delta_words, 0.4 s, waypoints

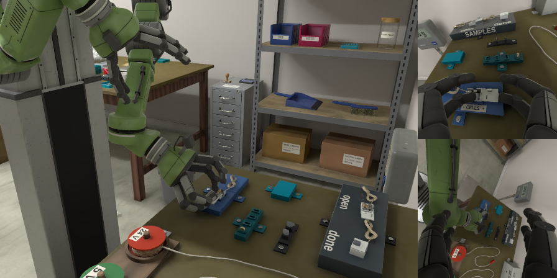R -113 139 691, 51 76 40, 84 -55 -3, 126, tips 18 -74 147, 18 74 147, -18 74 147, -18 -74 147. L 21 401 660, 80 56 -20, -39 23 -89, 38, tips 18 27 130, 18 -27 131, -18 -27 130, -18 28 130. Base. Camera 439, 0 38 93, 100 0 0

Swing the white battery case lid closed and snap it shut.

R right 0 L right 2 up 3 away 5 tipnear 11 tipleft 5 open 1t500500500i500500500m500500500r500500500 B500500500
